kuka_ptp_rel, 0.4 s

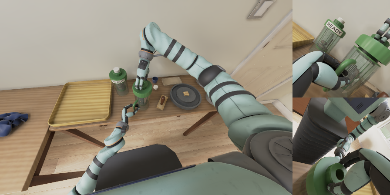R joints 72 35 -43 84 156 -131 -31, 440 -74 207, 1 2 -100, -80 60 1, 44, tips 13 11 105, 18 68 105, 4 68 106. L joints -3 12 -42 116 -31 -22 132, 384 -32 88, 38 -92 -9, -92 -38 0, 4, tips 12 -31 104, 17 -47 105, 3 -48 105. Torso joints 268. Base. Camera 118 -16 564, 55 -13 -82, -21 -98 2

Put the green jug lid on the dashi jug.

R: PTP_REL {A1 -1.20, A2 -0.49, A3 0.21, A4 -0.04, A5 -1.48, A6 0.31, A7 -0.88}
R: GRIP(29.3)
L: GRIP(4.2)
